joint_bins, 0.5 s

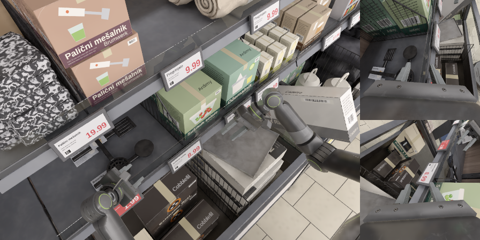R joints 33 18 96 64 -94 62, 591 -136 1173, 24 73 -64, 46 49 74, 50. L joints 44 30 75 71 -87 100, 683 238 1214, 37 -68 -63, -91 -11 -40, 50. Torso joints 915. Camera 271 322 2039, 47 -34 -81, -65 -76 -6

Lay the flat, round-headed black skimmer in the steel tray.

138 113 141 116 115 211 116 136 123 121 97 158 220 115 128
